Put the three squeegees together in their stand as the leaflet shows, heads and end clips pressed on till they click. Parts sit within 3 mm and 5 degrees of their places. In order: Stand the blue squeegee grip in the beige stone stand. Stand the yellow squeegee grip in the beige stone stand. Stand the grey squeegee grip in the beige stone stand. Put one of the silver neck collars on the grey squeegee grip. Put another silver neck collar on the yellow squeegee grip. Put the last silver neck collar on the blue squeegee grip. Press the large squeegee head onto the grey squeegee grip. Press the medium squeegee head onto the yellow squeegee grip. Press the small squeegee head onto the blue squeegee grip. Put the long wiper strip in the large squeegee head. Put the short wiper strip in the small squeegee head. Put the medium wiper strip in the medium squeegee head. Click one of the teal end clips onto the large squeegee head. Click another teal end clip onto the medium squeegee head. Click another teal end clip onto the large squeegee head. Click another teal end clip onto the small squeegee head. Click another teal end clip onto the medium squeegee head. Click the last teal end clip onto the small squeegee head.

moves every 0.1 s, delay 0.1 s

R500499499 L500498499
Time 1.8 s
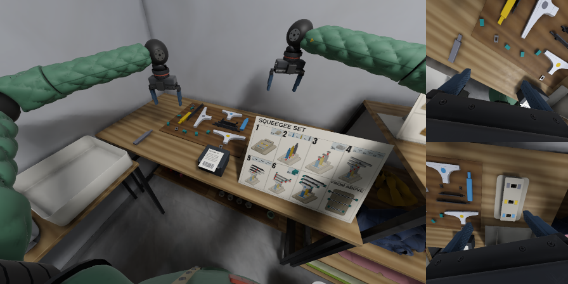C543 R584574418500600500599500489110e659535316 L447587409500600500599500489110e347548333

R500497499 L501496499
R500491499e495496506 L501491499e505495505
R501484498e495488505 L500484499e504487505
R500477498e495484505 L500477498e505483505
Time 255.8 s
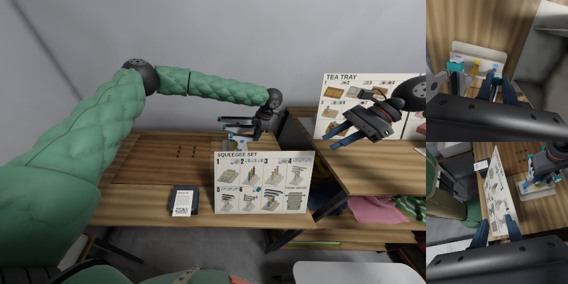C543 R598585336438579501502500600036e696551227 L556624388489599500497500400022e438543372

hold
L495499498500500498500
L494498499500500496500
L494497499500499494500
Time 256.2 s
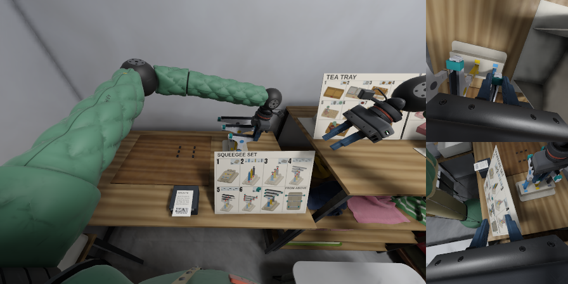C543 R598585336438579501502500600036e695551227 L555624388491600500497500400022e437543373

L495496499500499494500
L495497499500500495500
L497498499499500496500
hold
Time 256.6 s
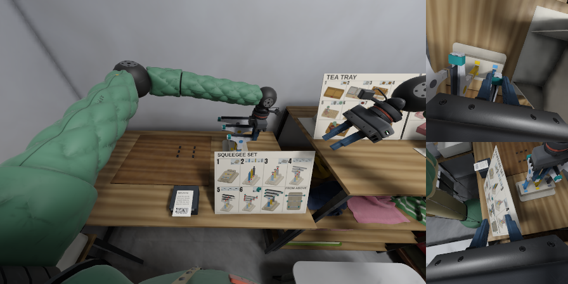C543 R598584336438579501502500600036e696551227 L554623388498600500498500400022e431544372

L498499499500500499500
R499499499
hold
L499499499500500499514
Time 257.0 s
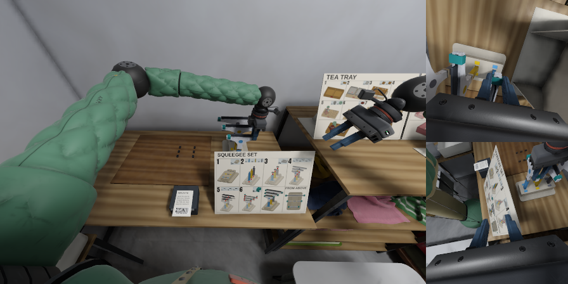C543 R598585336438579501502500600036e696551227 L554623388499600500498500400022e430545372

hold
hold
hold
L499498499500500500500
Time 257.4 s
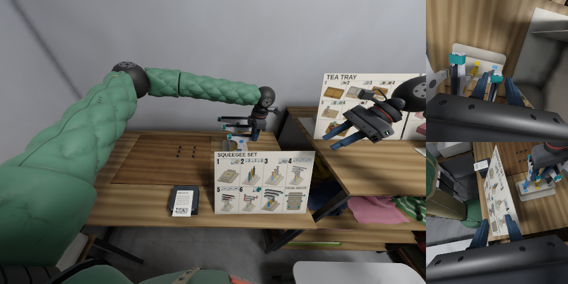C543 R598585336438579501502500600036e696551227 L554623388500600500498500400036e430545372

L498494499
L496489499
L487483499
L477481499e486492498
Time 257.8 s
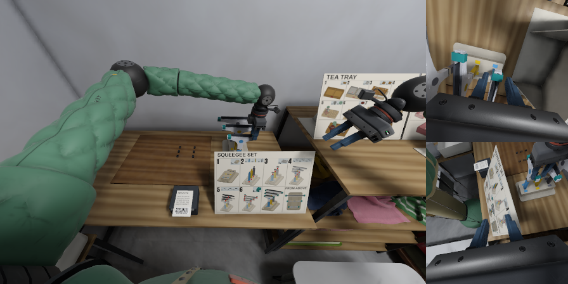C543 R598585336438579501502500600036e696551227 L552620388500600500498500400036e429544372

L469485500500500500500e480493497
L468491500e479498497
L474500500500500501500e485504498
L482506500e491506499
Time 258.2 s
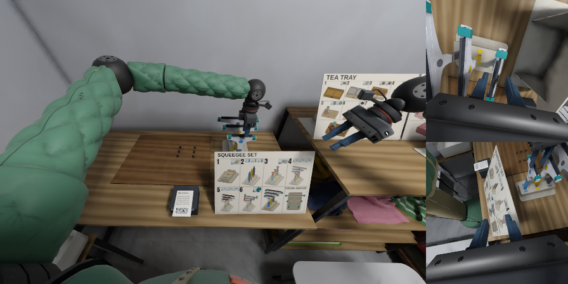C543 R598585336438579501502500600036e696551227 L541616388499600500498500400036e418541370

L492508499
L497505499
hold
hold
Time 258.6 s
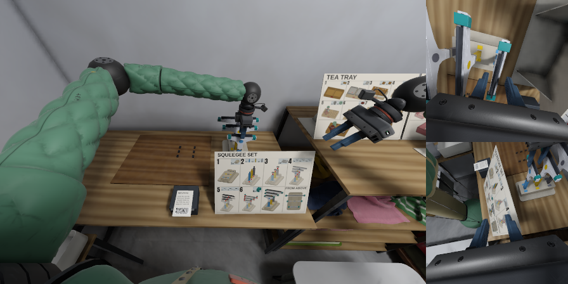C543 R598585336438579501502500600036e696551227 L538619388498600500498500400036e415541370

hold
L499499499500500499464
L499501500
L499501500500500499500
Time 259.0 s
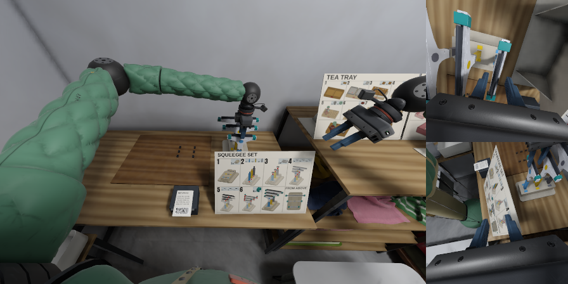C543 R598585336438579501502500600036e696551227 L538619388499600500498500400036e414542370

L499501500
L499501499
L499502498
L499503499
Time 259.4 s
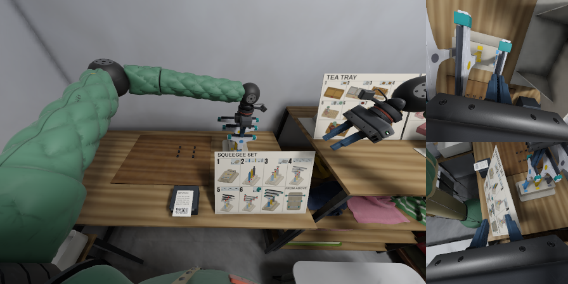C543 R598585336438579501502500600036e696551227 L538620388500600500498500400003e414543370

L499506499
L499508499
L498509499
L498510499500500500500
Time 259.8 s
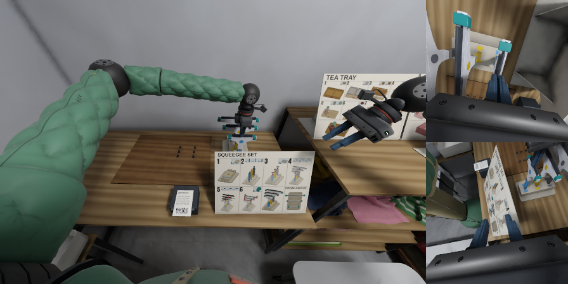C543 R598585336438579501502500600036e696551228 L538620389500600500498500400003e414543370

hold
L498509499
L498507499
L498505499
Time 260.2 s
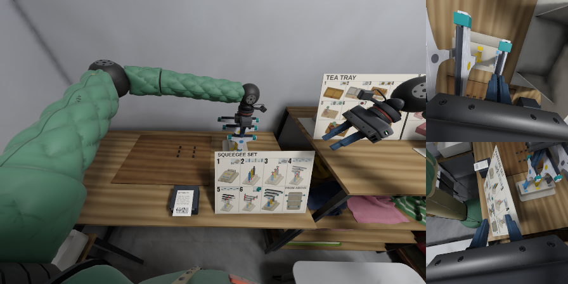C543 R598585337438579501502500600036e696551228 L538620389500600500498501400003e414543371

L498503498
L498502498
hold
hold
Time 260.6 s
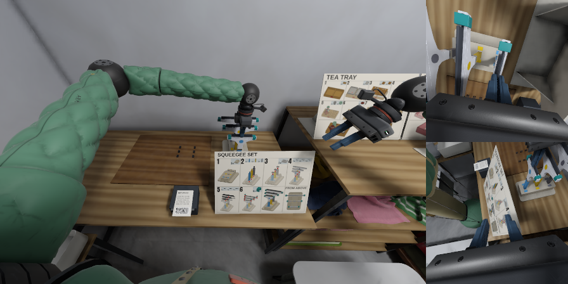C543 R598585336438579501502500600036e696551227 L538620389500600500498500400003e414543370

L499498499500500500500
hold
hold
hold
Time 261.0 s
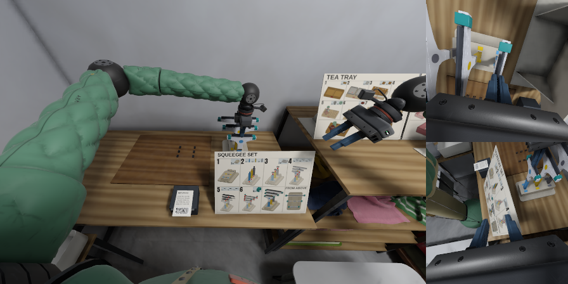C543 R598585336438579501502500600036e696551227 L538620389500600500498500400003e414543370

hold
L499499498500500500525
hold
hold
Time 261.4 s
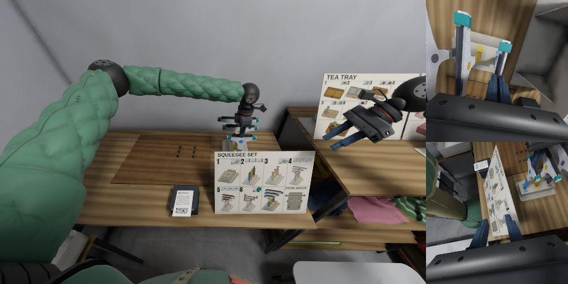C543 R598585336438579501502500600036e696551227 L538620388500600500498500400003e414543370

hold
hold
hold
L498498499
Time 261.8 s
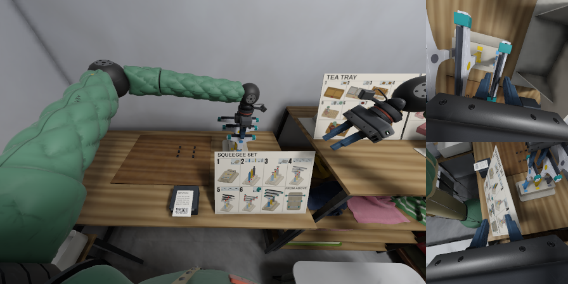C543 R598585336438579501502500600036e696551227 L538620388500600500498500400028e414543370

L498495499
L499490500
L500481505
L500474512
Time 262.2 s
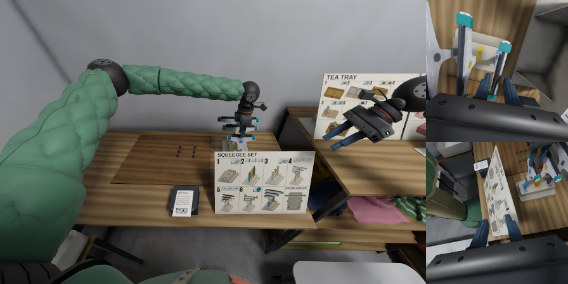C543 R598585336438579501502500600036e696551227 L538617389500600500498500400028e413543370

L500477523500500501500
L499486532e513497502
L499502534e515503503
L499514532
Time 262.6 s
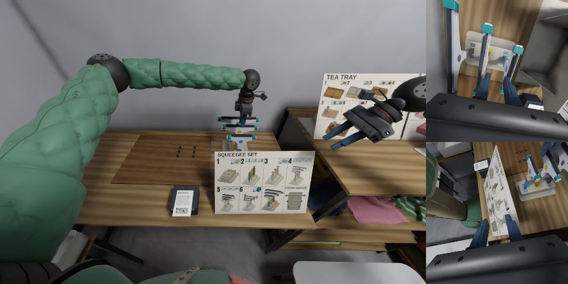C543 R598585336438579501502500600036e696551227 L538610400499600500498500400028e415539370

L499520521
L499517511501500500500
L498510503
L498505499
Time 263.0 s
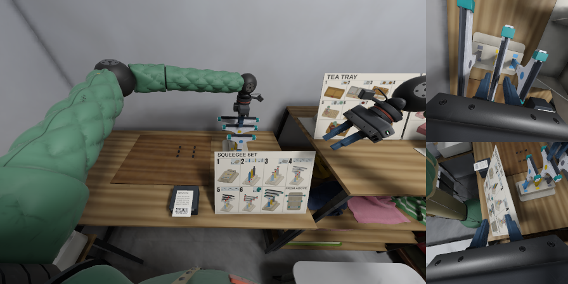C543 R598585336438579501502500600036e696551226 L538618408499600500498500400028e418543370

hold
L499500499
hold
hold
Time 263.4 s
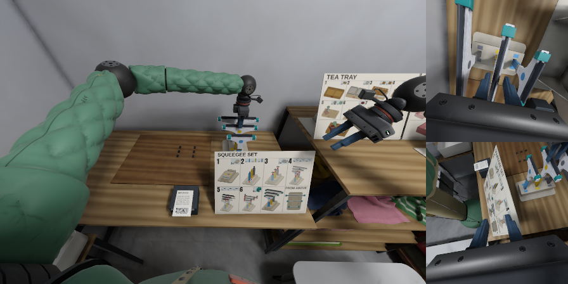C543 R598584336438579501502500600036e696551227 L538619408499600500498500400028e418544371

L499498499500500500472
L500499499
L500500499500500499500
L499501499
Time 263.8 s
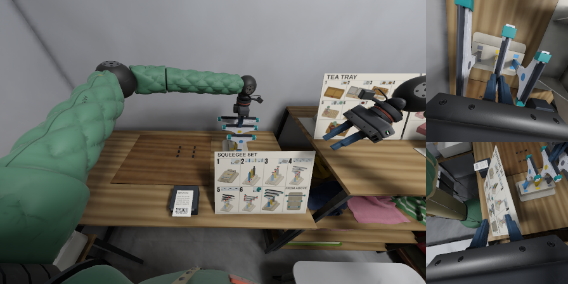C543 R598584336438579501502500600036e696551227 L538619408499600500498500400003e418544371

L499502499
L499503499
L499504500
L499506500
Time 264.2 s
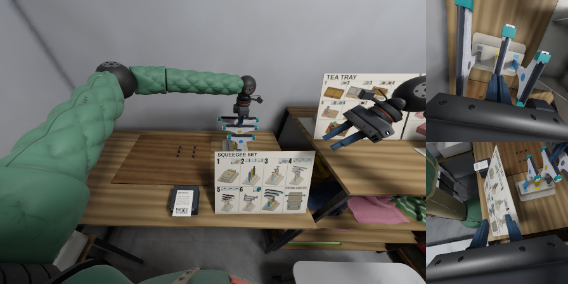C543 R598585336438579501502500600036e696551227 L538619408500600500498500400003e418545371

L499508499
L499509499
L498511499
hold
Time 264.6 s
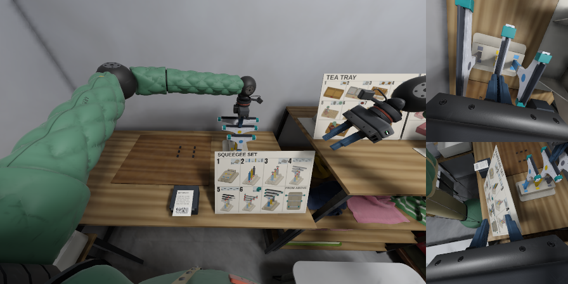C543 R598585337438579501502500600036e696551228 L539620409500600500498500400003e419545372

hold
L499509499
L499507498
L498505498
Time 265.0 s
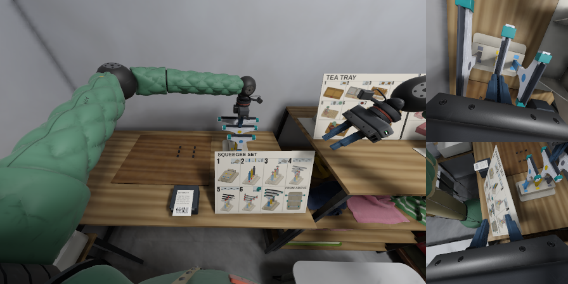C543 R598585337438579501502500600036e696551228 L539619409500600500498500400003e419545372

L498504498
hold
hold
hold
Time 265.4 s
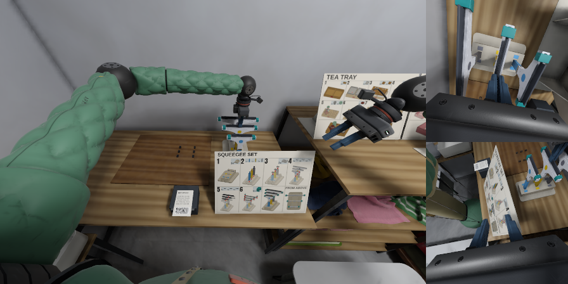C543 R598585336438579501502500600036e696551227 L538619409500600500498500400003e418545371

hold
L499499499
hold
hold
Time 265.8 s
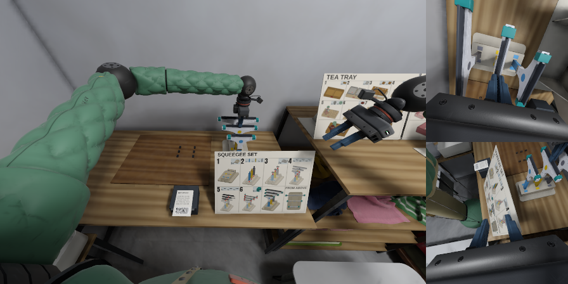C543 R598585336438579501502500600036e696551227 L538619408500600500498500400003e418545371

hold
hold
L499498499
L499498499
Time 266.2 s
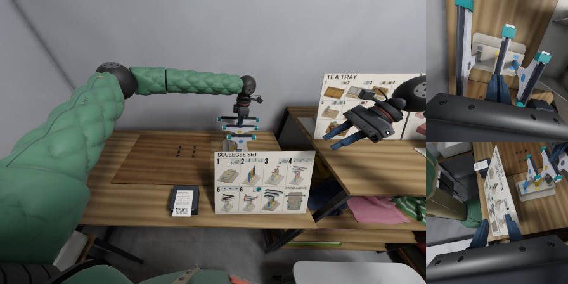C543 R598584336438579501502500600036e696551227 L538619408500600500498500400003e418545371

hold
hold
L499498499500500500525
hold
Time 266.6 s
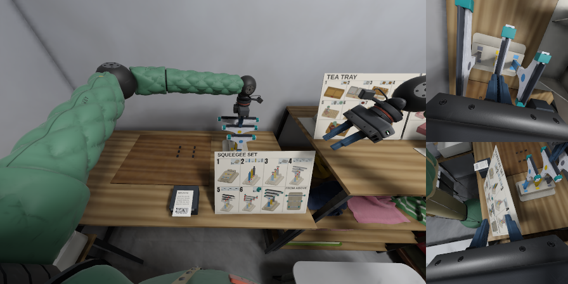C543 R598584336438579501502500600036e696551227 L538619408500600500498500400003e418545371

hold
hold
hold
hold
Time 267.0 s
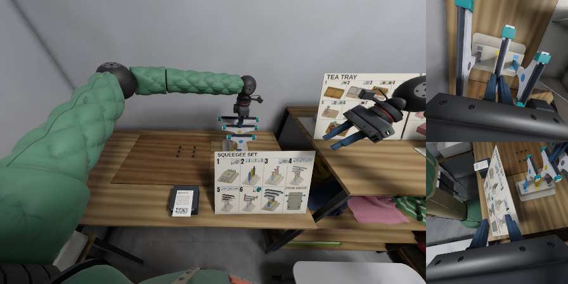C543 R598584336438579501502500600036e696551227 L539619408500600500498500400018e418545371

hold
hold
hold
L498497499
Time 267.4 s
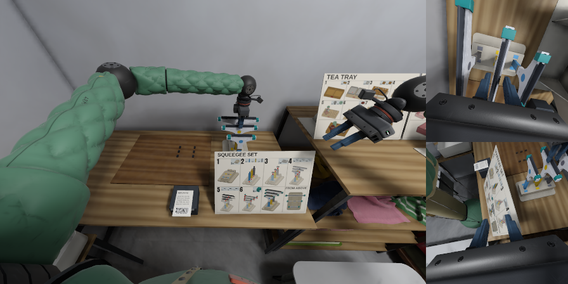C543 R598584336438579501502500600036e696551227 L538619408500600500498500400028e418545371

L498492500
L499481505
L499474512
L499477523
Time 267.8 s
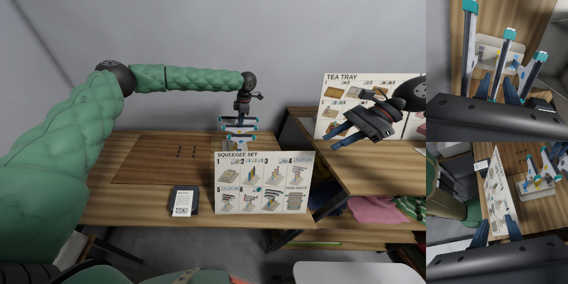C543 R598584336438579501502500600036e696551227 L538614410500600500498500400028e418544371

L500487532e520500503
L500502534e523506504
L499514531e521514504
L498519521501500501500e517517503
